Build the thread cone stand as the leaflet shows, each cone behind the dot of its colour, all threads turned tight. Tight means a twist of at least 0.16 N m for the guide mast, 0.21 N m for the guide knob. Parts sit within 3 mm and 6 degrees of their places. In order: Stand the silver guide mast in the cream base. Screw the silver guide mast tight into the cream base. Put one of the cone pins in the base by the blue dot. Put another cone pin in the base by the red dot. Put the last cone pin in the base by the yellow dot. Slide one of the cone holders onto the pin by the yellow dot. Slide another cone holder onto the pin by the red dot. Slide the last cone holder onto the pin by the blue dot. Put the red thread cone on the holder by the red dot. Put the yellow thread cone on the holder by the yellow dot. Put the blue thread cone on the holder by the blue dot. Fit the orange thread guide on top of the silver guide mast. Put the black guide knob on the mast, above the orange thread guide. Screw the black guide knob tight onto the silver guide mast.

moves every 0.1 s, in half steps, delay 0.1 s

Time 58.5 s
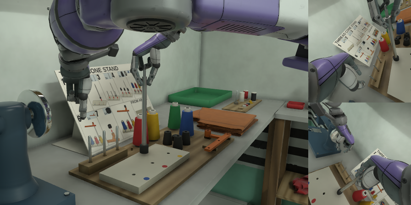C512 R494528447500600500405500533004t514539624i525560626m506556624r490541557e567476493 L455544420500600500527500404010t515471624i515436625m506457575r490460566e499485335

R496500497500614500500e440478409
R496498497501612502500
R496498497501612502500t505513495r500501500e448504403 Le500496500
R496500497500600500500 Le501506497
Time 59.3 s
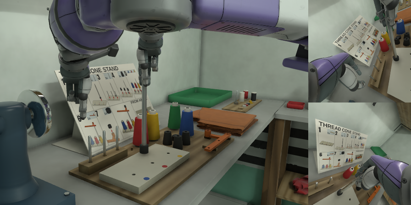C512 R493528446500600501503499600005t514538624i525560626m506556625r490543556e552477465 L455544420500600500527500404010t515471624i515436625m506457575r490460566e499485335

R500500500499474498500t500499500i500502500m500502500
R501500502499444498500t501498499m500503499
R502500504499414498500t500497500i500502500m500503500e533480573
R502500504499394498500t501495500i500503500m500505500r500499504
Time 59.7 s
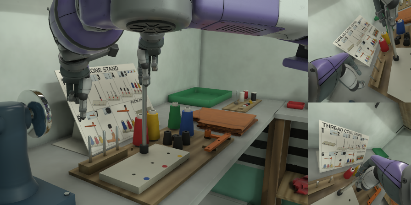C512 R493528446500600501478499597010t514536624i525562626m506559624r490542556e555474474 L455544420500600500527500404010t515471624i515436625m506457575r490460566e499485335

R504500503499390498500i499502499m500505500r500499505e554486592
R501502502499386498500t501497500i499500500m500502501r500498506
R502500504499388498500r500499506e559510585
R500502504499388498500t501499500
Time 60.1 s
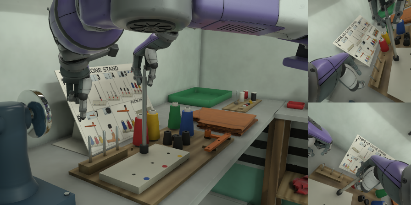C512 R494528446500600501421500561017t514531624i524564625m506564625r490540561e563473488 L455544420500600500527500404010t515471624i515436625m506457575r490460566e499485335

R500500504497388499500e554524565
R499502503497392499500r500500501
R497500504497398499500r500500501
R497500504497406499500
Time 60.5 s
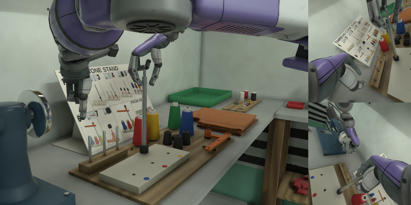C512 R494528447500600501402500479017t515531624i524563626m506563626r490540565e575479502 L455544420500600500527500404010t515471624i515436625m506457575r490460566e499485335

R495500503497406499500
R496500502499406498500
R496502500502400499500
R496500500500392500500t500501500i500498500m500498500
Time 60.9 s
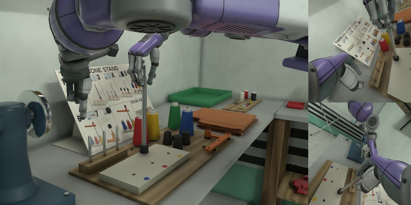C512 R493528448500600501435501424018t515530624i524563626m506563626r490540566e570488499 L455544420500600500527500404010t515471624i515436625m506457575r490460566e499485335

R497502499500402500500t500505500i500494500m500494500
R499500498500428500500i500494500
R500500500500456500500t500504500i500497499m500494499
R501500502500478500500t500504500i499499499
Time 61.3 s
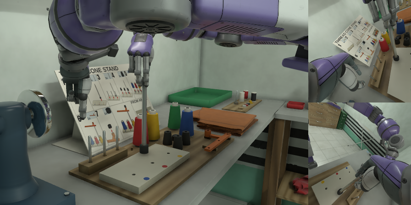C512 R492528447500600500490500400009t515535624i524559626m506558626r490540566e561491488 L455544420500600500527500404010t515471624i515436625m506457575r490460566e499485335

R501500502502506499500t500504500m500500499
R501500502502532499500t500502499i499497499m500498499
R501500502503564501500t501507497i499493498m500495498r500501498e546496558
R504502503501592502500t501511496i499491498m500492497r500500497
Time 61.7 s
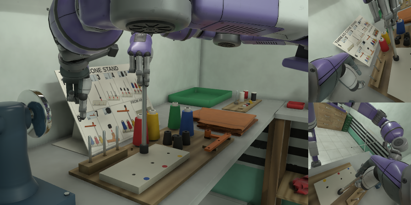C512 R493528447500600501481501402007t515536624i524559626m506557625r490540566e564491493 L455544420500600500527500404010t515471624i515436625m506457575r490460566e499485335

R504500503499604503500t502512496r500500497
R503500501499604503500i498492497m500492496r500500497e550462547
R503500501499600503500r500500497
R504500500499596503500r500500497
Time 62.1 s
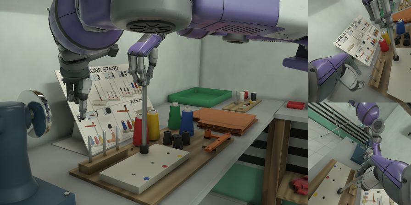C512 R493528447500600501422501437005t514538624i524558626m507556625r490540562e574484502 L455544420500600500527500404010t515471624i515436625m506457575r490460566e499485335

R504500498498598501500t503511496r500500497e497478495
R504500498500604500500r500501497
R501500497501610502500
R501498497501612502500e449470440
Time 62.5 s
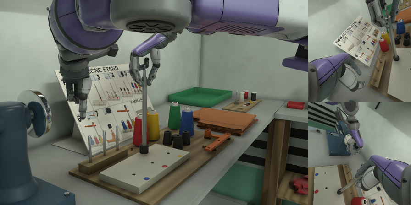C512 R494528447501600500400501502005t515538623i524559625m507557625r490541558e571480499 L455544420500600500527500404010t515471624i515436625m506457575r490460566e499485335

R500498496501614502500r500501499
R500498496501616502500e441472415
R498498496501616502500
R498498496503614501500t503511496m499493497r500501499e447498406
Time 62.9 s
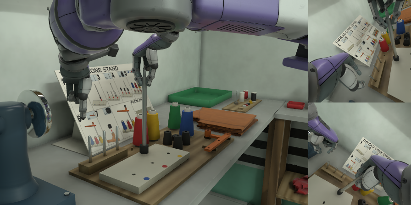C512 R494528446500600499431500573005t515537624i524558625m507556625r490542557e560475483 L455545420500600500527500404010t515471624i515436625m506457575r490460566e499485335

R498498496503610501500
R498498496503590501500
R499498498501564502500t503509497i499494498m500495498
R499498498500536500500t501503499i500498499m500498499
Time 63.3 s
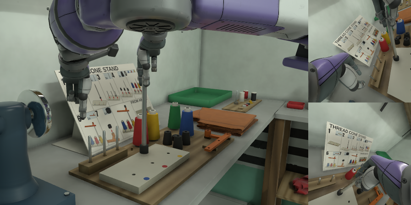C512 R493528446500600500494500600005t514537623i524558625m506556625r490543556e552479468 L455544420500600500527500404010t515471624i515436625m506457575r490460566e499485335

Rt500499500i500501500m500501500
R500498500500486500500t500499500i500502500m500501500e504486509
R502498499500460500500t500498500i499502500m500502500
R503498501500426500500t500497500i499502500m500502500
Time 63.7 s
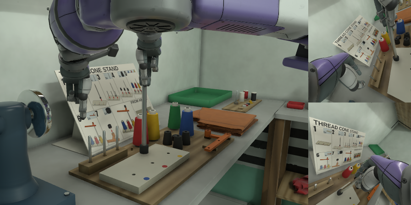C512 R493528446500600500497500600008t514536624i525560626m506558626r490543556e552477469 L455544420500600500527500404010t515471624i515436625m506457575r490460566e499485335

R502500504500400500500t500497500i500503500m500503500
R502500504500388500500m500503499e550484594
R502500504499386498500
R502500504499388498500t501499500m500503500r500498504
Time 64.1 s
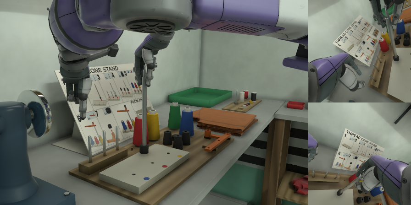C512 R493528446500600500434500576015t514533624i524563625m506561625r490543556e562475486 L455544420500600500527500404010t515471624i515436625m506457575r490460566e499485335

R502502504499388498500t501498501r500499505e558514578
R500502504500388500500i499500500r500499506
R500500504499388498500r500499506
R498502505499392498500
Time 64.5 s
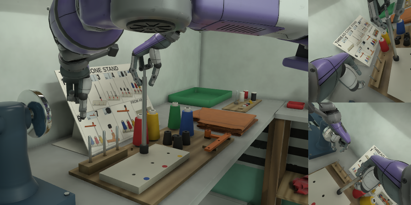C512 R494528447500600501400500507018t515531624i524564626m506563625r490541562e572479500 L455544420500600500527500404010t515471624i515436625m506457575r490460566e499485335

R495500504497398499500r500499503
R495500503497400499500
R496500502497400499500
R496500502499398498500
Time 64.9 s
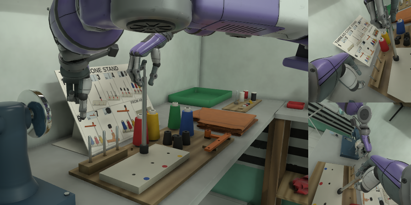C512 R493528447500600501420501440018t515531625i523564626m506563625r490540566e573487502 L455544420500600500527500404010t515471624i515436625m506457575r490460566e499485335

R496502502500392500500
R496500497500398500500t500506500i500495500m500496500e441514433
R498500496500420500500
R499498498500450500500t500506500i500494500m500495500
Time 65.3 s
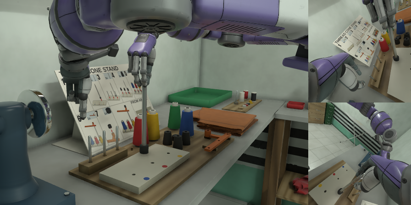C512 R493528447500600500478500402013t515533625i524561626m506561625r490540566e563491490 L455544420500600500527500404010t515471624i515436625m506457575r490460566e499485335

R501500502500476500500t500505500i500494500m500495500
Rt500500499i500499499m500495500
Rt500504499i500497499m500499500
Rt501510497i499495498m500497498r500500499
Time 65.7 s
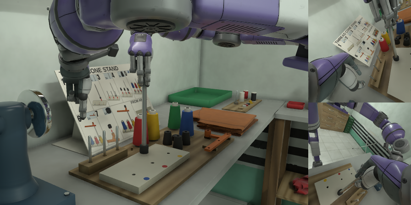C512 R493528447500600500494500400008t515535625i524559626m506558626r490540566e560491487 L455544420500600500527500404010t515471624i515436625m506457575r490460566e499485335

R499502503501510502500t501514496i498492498m500495497r500500497
R499502503501528502500t501511496i498493498m500495497
R499500503502554499500r500500497e536494547
R499502503502584499500t502511496m500494497r500500497
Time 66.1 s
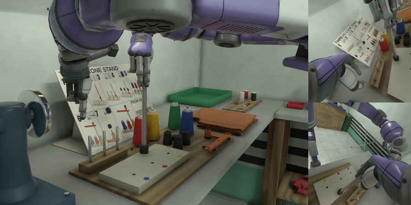C512 R493528447500600500482500402005t515538624i524558626m506558625r490540563e564491492 L455544420500600500527500404010t515471624i515436625m506457575r490460566e499485335

R501500502501602502500t502513496i498492497r500500497
R503500501499602503500t502514495i498491497m500493497r500500497e554464552
R501500502499600503500r500501497
R501502502499598503500
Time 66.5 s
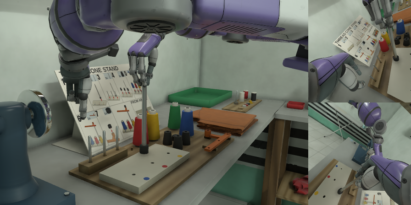C512 R493528447501600501425501434005t514538624i524558626m506558625r490540559e574484502 L455544420500600500527500404010t515471624i515436625m506457575r490460566e499485335

R500502500499598503500r500501498e501474497
R500500500501604502500
R500500500501610502500
R499500498501610502500t503513496r500501499
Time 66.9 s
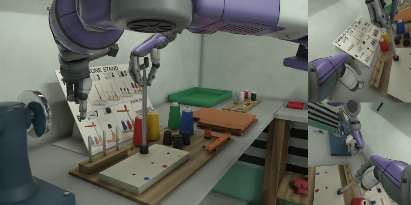C512 R494528447500600501400500498005t514538624i524558626m507558625r490541557e571479499 L455544420500600500527500404010t515471624i515436625m506457575r490460566e499485335

R499500498499612503500
R499500498499612503500e444476422
R499500498501612502500
R499500498502614499500e445494405
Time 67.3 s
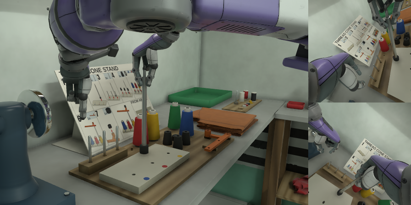C512 R493528446500600500428500570005t515537624i524557626m507558625r490542556e560475484 L455544420500600500527500404010t515471624i515436625m506457575r490460566e499484335

R499500498500608500500t504515495r500501500
R499500498501590502500
R499500498501568502500t503513496i499494498m499494498e476512443
R500500500500542500500t501505499i499497499m500497499
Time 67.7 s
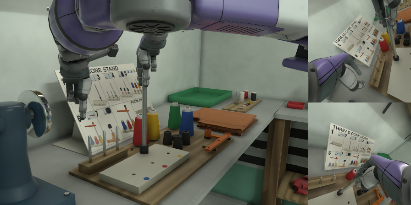C512 R493528446500600500489500599005t514537624i524557626m507558625r490543556e552478468 L455544420500600500527500404010t515471624i515436625m506457575r490460566e499485335

R500500500500520500500t500499500i499500500m501500500r500499500
R500500500500490500500t500499500i500501500m500501500
R502500499500464500500t500498500i500502500m500502500
R503500501500432500500t500498500i500502500m500502500
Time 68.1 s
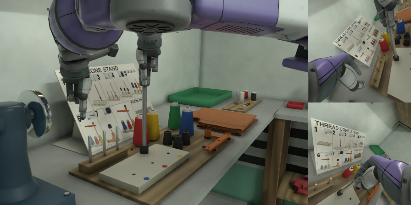C512 R493528446500600500496500600009t514536625i524559626m507559626r490542556e552478469 L455544420500600500527500404010t515471624i515436625m506457575r490460566e499485335

R502500504500406500500t500495499i499504499m500505499e539476579
R502500504501392497500i499504499m500506499r500499505
R502500504501388497500t501497500i500503500m500503500r500498506
R502502504499386498500i500501500m500499500r500498506e560506591
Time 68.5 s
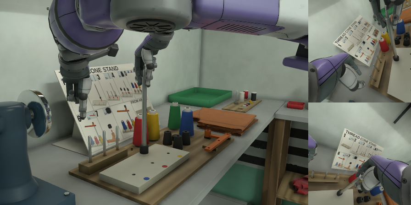C512 R493528446500600501436499577018t514531624i523563625m507565625r490541559e561475485 L455544420500600500527500404010t515471624i515436625m506457575r490460566e499485335

R502500504497386499500r500499505
R500498504497388499500i500499500m500499500r500500504
R500500504499388498500e551530560
R497500504499392498500
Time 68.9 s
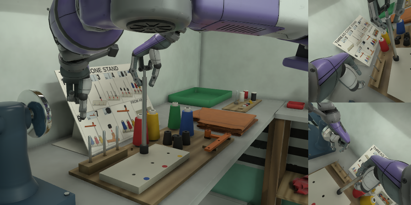C512 R494528447501600501400501509018t515530624i524564626m507563625r490540565e572479500 L455544420500600500527500404010t515471624i515436625m506457575r490460566e499485335

R496500502497396499500
R495500503497402499500
R495502504497402499500
R496500502500398500500
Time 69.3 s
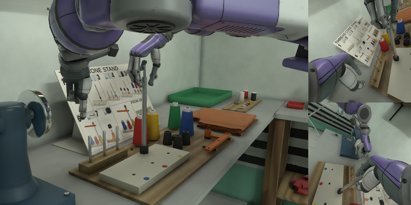C512 R493528447500600501419501441018t515530625i524563626m507563625r490540566e573487502 L455544420500600500527500404010t515471624i515436625m506457575r490460566e499485335

R496500500500394500500e449528449
R497500499500396500500t500504500i500495500m500497501
R497500499500414500500t500505500i500494500m500496501
R499500498500442500500t500505500i500498500m500495500
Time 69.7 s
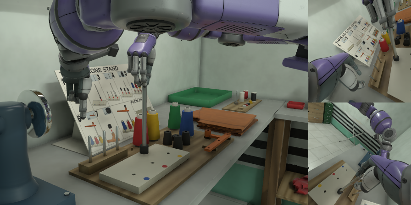C512 R493528448500600500478500402014t515532625i524561626m507562626r490540566e563491490 L455544420500600500527500404010t515471624i515436625m506457575r490460566e499485335

R500500500500468500500t500505500i500500499m500494499
R499500503500490500500t500505500m500494499
R499500503502520499500t500502499i500496499m500499499
R501502502502548499500t501507497i499493499m499497498r500500499e534494548
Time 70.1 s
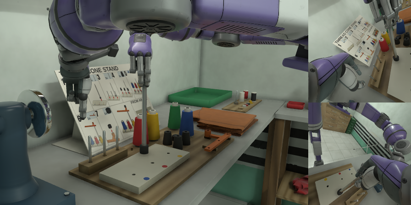C512 R492528447500600500497500400008t515537625i524561625m507558626r490540566e560491487 L455544420500600500527500404010t515471624i515436625m506457575r490460566e499485335

R504502503501580502500t501512496i498491498m499494497r500500497
R504500503501600502500t502514495i498492497
R503500501499604503500i498492497r500500497
R502500499499602503500t504511496i498491497m500494497r500500497
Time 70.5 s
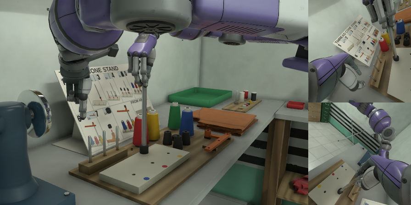C512 R493528448500600501444501417004t514539624i524559626m506557625r490540563e571488500 L455544420500600500527500404010t515471624i515436625m506457575r490460566e499485335

R502500499499600503500
R502500499499596503500m500495498r500500497
R502500499498598501500
R501500497498602501500t503512496m500496498r500501497
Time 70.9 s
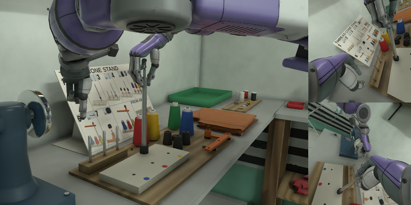C512 R493528447500600501404500471004t514538624i524559626m506556625r490540559e574479502 L455544420500600500527500404010t515471624i515436625m506457575r490460566e499485335

R501500497501610502500
R500498496501612502500
R498498496501612502500t504512496r500501499e441482424
R498498496499612503500
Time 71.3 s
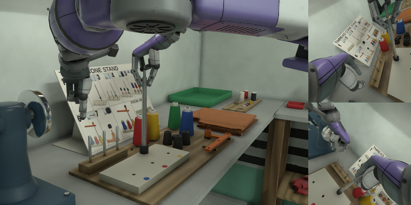C512 R494528447500600501411500546004t514538624i524559626m506556625r490541557e564475490 L455544420500600500527500404010t515471624i515436625m506457575r490460566e499485335

R496498497501612502500e442496408
R496498497500614500500r500501499
R496498497500604500500
R496498497501580502500
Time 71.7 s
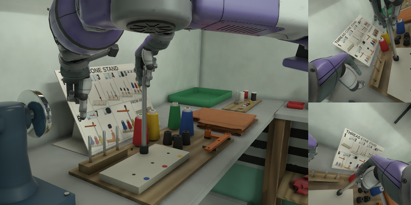C512 R493529446500600501470499595004t514538624i524558626m506556624r490543556e554476472 L455544420500600500527500404010t515471624i515436625m506457575r490460566e499485335

R497498499501552502500t503507498i499495499m500498499
R498498501498528501500t500501500i500499500m500499500
R498498501497504499500t500499500i500501500m500501500e501494497
R500500500497476499500t500499500i500502500m500501500e511484522
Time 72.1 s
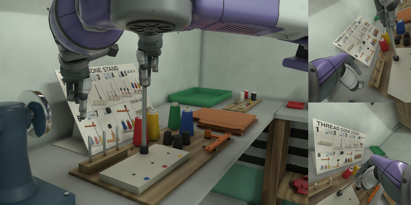C512 R493528446500600501502499600006t513537624i525559626m506556625r490543556e552478466 L455544420500600500527500404010t515471624i515436625m506457575r490460566e499485335

R500500500500446500500t501498500i500502500m500502500
R501502502500416500500t501498500i500503500m500503500
R502500504499396498500t501495500i499503500m500506500r500498504
R502500504499390498500m500506500r500499505e552490593
